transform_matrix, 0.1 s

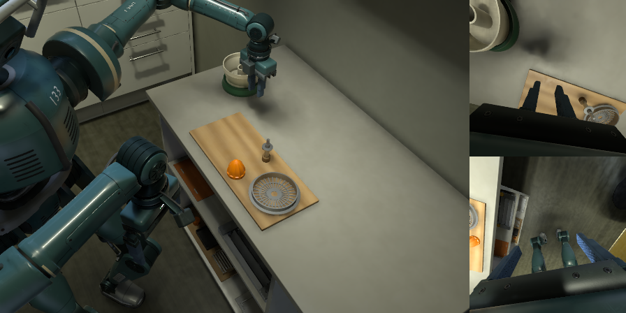R 414 -42 243, 0 0 -100, 0 -100 0, 110. L 348 568 135, 1 0 -100, 91 -42 1, 30. Base. Camera 722 -364 933, -29 61 -74, 89 45 2
right matrix: 1.000 0.000 0.001 0.414 0.000 -1.000 -0.001 -0.042 0.001 0.001 -1.000 0.243; gripper: 0.110
left matrix: 0.419 0.908 0.007 0.348 0.908 -0.419 -0.002 0.568 0.001 0.007 -1.000 0.135; gripper: 0.030
base: 0.000 0.000 0.000

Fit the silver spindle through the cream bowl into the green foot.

right matrix: 1.000 0.000 0.000 0.414 0.000 -1.000 0.000 -0.042 0.000 0.000 -1.000 0.243
left matrix: 0.493 0.870 0.008 0.379 0.870 -0.492 -0.007 0.528 -0.002 0.010 -1.000 0.134
